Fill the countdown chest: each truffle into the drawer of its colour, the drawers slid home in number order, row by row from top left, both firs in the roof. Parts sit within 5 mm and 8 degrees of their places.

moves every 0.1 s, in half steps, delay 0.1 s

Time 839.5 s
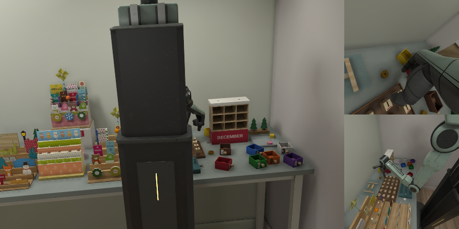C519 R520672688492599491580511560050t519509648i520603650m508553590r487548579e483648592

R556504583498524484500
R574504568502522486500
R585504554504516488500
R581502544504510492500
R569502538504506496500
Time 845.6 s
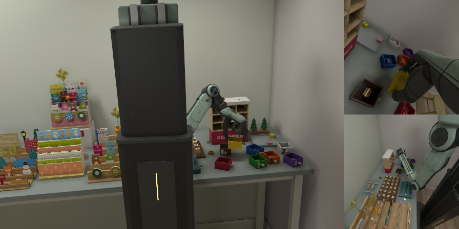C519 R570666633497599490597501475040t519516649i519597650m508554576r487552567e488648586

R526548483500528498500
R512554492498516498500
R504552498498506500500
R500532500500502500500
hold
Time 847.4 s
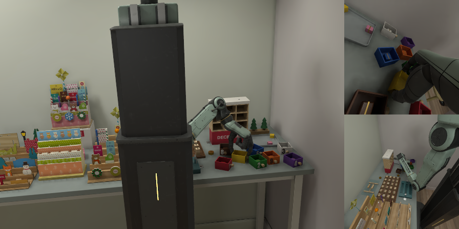C519 R575682630495600492591501459041t519516649i520597650m508554576r487552567e488648585

hold
Rt500499500i500501500
Ri500501500
Rt500495500i500505500m500500501r500500501
Rt500494500i500506500m500499506r500498505
Ri500504500m500500507r500499506
Rm500500507r500499506
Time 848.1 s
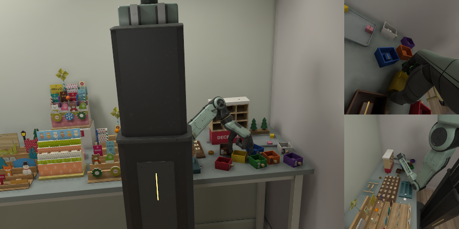C519 R575682630495600492591501459050t519510649i519604650m508554579r487551570e488648585

R500494500m500500507r500499506
R500482500m500499506r500498505
R500470500r500498504
R500458500m500499502r500499503
R500464500
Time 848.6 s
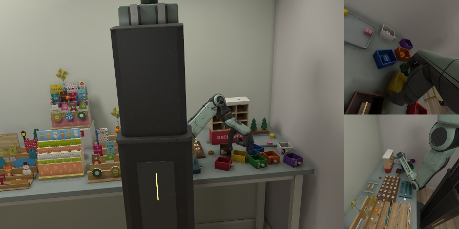C519 R575677630496600492591501459051t519508649i519604650m508553589r487549578e489648586

R500484500
hold
R500500500
hold
R506492506502500498500t500503500i500497500
R520478518504500498500t500506500i500494500
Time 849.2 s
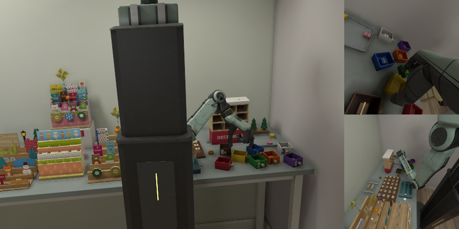C519 R575674630496600492591501459051t519508649i519604650m508552589r487549580e490648587

R539474533512500498500t500509500i500491500
R555484547522498493500t500511500i500490500
R565496552528498489500t500510500i500489500
R565504552532498489500t500510500i500489500
R565508552534498489500t500510500i501489500
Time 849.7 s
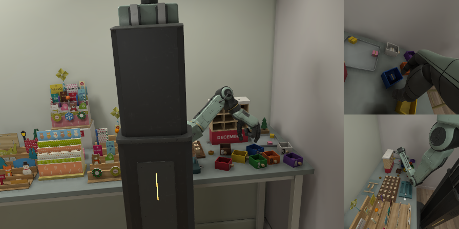C519 R589670642501599510592503460031t519521649i519590650m508552589r487549580e498646592

R565512554536500489500t500510500i501489500
R567512554536500487500t500510500i501488500m500500501
R565512554534498487500t500510500i501489500
R565512552534498489500t500510500i501494500
R565512554536498489500t500504500i500496500
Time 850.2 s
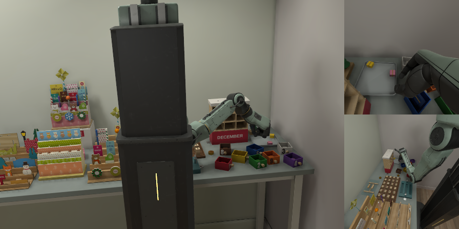C519 R608673658510591540593507463008t519536649i521573650m508552590r487549580e504644594

R565514552534500489500t500502500i500499500
R565514552532500489500t501504499i501494499m500500499r500500499
R561512551526500491500t500502500i500499500m499500500r500499500
R551510545516500494500r500499500
R535506529508500496500r500500501
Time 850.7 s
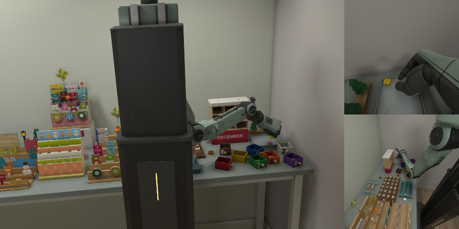C519 R625676674515576563594509466000t520542649i522569650m508552589r487548580e513641598

R514502512
Rm501500500r500501500
hold
hold
R504508520500502500500
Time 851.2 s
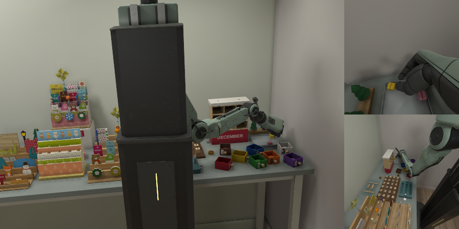C519 R629676676516574565594509467001t519541649i521570650m508552590r487549580e517639600

R507514540500504500500
R507516544500506500500
R507518534
R502522520500502500500
R502520506
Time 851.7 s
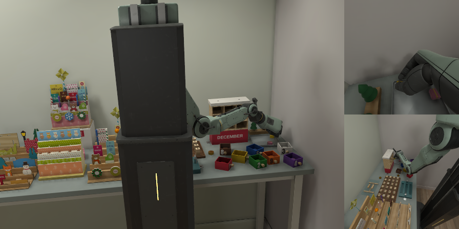C519 R631680685518574564593509464001t519541649i521570650m508552590r487549580e520635606

R500514500
hold
hold
Rt500503500i500497500
Rt500507500i501494500
hold
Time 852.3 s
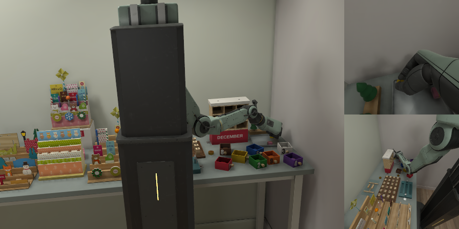C519 R631683686518574564593509463000t520542649i521569651m508552590r487549580e521635607

Rt500507499i501494499
Ri501495499m500500499r500500499
Rt500505498i501495498m500500497r500500497
Rm500499496r500500496
Rm500500496
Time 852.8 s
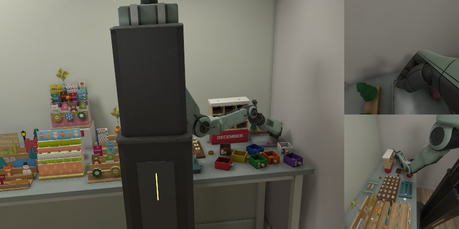C519 R631683686518574564593509463000t520546649i522566651m508552588r487549578e521635607

R500498500m500500496r500500497
R500480500
R500456498
R492432490500492500500
R484422480500482500500m500500499r500501499
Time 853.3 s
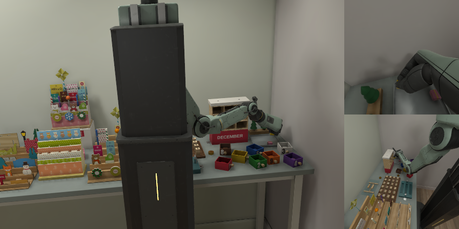C519 R630676685518574564593509464000t519546649i522566650m508552583r487549574e521635606

R473436467500474500500
R465456457498466500500
R459478451498462500500t500506498i500494498r500500499
R457490449500460500500t501507498i501493498m500501499
R455500449500460500500m500501498r500500498
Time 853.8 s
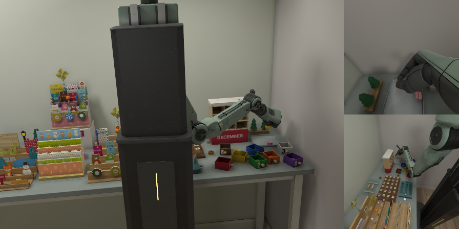C519 R620664675500575566599508491000t519546649i522566650m508552583r487550573e517639597

R455504449498460500500t501508498i501492498m500501497r500501498
R455508449498462500500m500500497r500501497
R455510449498462500500
R455510449498460502500
R455508449498460500500
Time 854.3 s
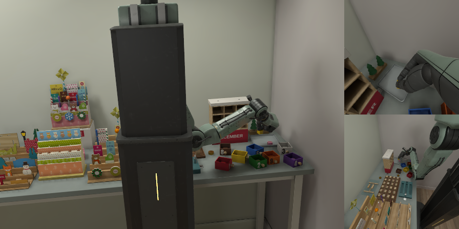C519 R607665660477577560596508527000t519546649i522565651m508553579r487551570e513643588

R455510449500460500500
R455510449500460500500
R455510449498460500500
R455510451498462500500
R455510451498462500500
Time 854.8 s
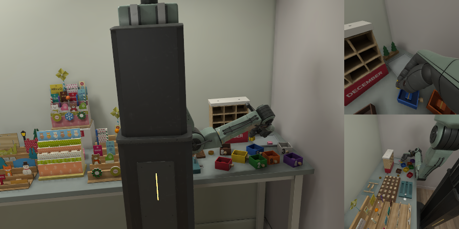C519 R593668646458578547580507560000t519546649i522565651m508553579r487551570e513643583

R453510449498460500500
R451510447498460500500
R449510447498464500500
R449510449498474502500
R455508453498484502500
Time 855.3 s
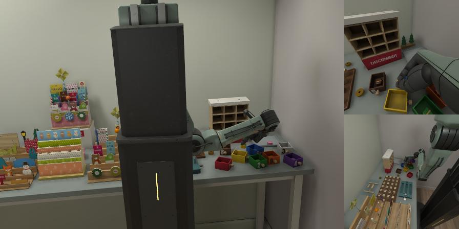C519 R579670631446579529555507583000t519546649i522565651m508553579r487551570e513643579

R473506471
hold
Rt501507498i501493498m500500499
Rt501505498i501495498m500500501r500500501
R500504500m500500502r500499502
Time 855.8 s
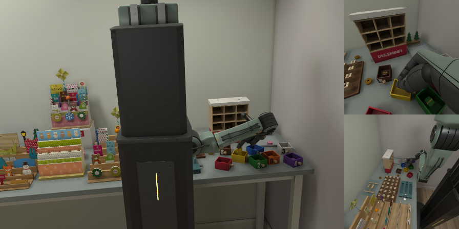C519 R574672626444579526551508585000t519546649i522565651m508553578r487551570e510644578

R500524498m500500503
R500544498r500499502
R502546498
R502536500
R500518500
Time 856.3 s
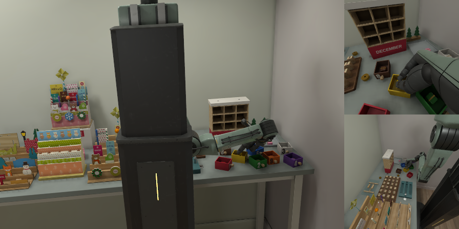C519 R574680626444579526551508586000t519546649i522566651m508553581r487549572e509645578

hold
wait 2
Rm500500501r500500501
R500500500t500503499i500497499m500499503r500500502
Rt500499500i500502500m500499506r500499505
Rt500496500i499505500m500500507r500499506
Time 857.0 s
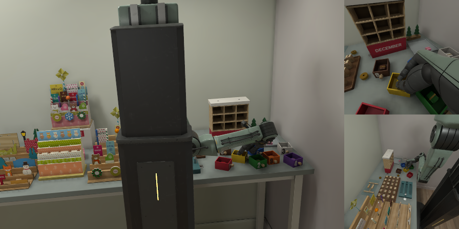C519 R574682626444579526551508585000t519546649i522566650m508553582r487549573e509645578

Rr500499505
hold
Ri500502500
hold
R500498500i500503500
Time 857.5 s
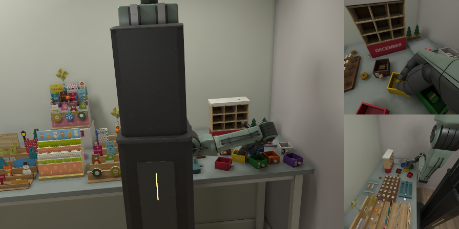C519 R574681626444579526551508585000t519543649i522569650m508553589r487548580e509645578

R500488500t500498500
R500476500
R498464502t500499500
R496460504i500499500
R496474502t500501500
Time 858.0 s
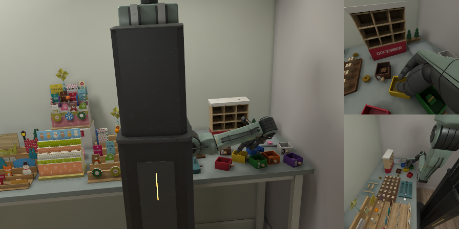C519 R574675626445579526552508585002t519541649i522572650m508553589r487548580e509645578

hold
hold
hold
R476484513t500498500i499502500
R449470527502500502500t500494500i499506500
R427468540502498504500t500491500i499509500
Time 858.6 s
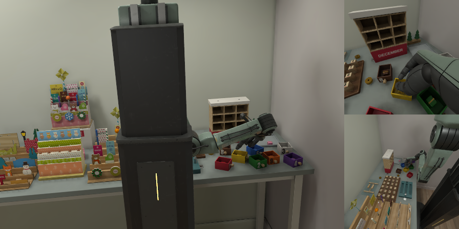C519 R572672627444579526552508585001t519542649i521571650m508553589r487548580e508645578

R413472548502494504500t500489500i499511500
R409476552502490504500t500489500i499511500
R409480552502486504500t500488500i499511500
R409482550502480504500t500488500i499511500
R407482552504476502500t500488500i499511500
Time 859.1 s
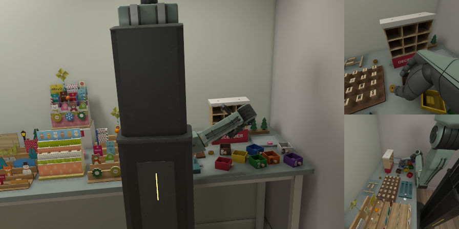C519 R549664640441577523545508589023t519527649i520586650m508553589r487548580e493648579

R409482554506474502500t500491500i500508500
R409480552508470502500
R407478550510468502500
R407476550510468502500
R407474546510470500500
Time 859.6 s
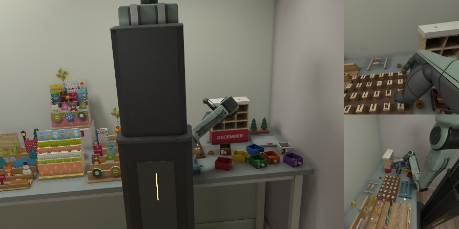C519 R523659654436576510520504598041t519515649i520597650m508553589r487548580e487649580

R407470544512470500500
R407466540514470500500
R407462538516472500500
R407460536516472500500
R407458534518472498500
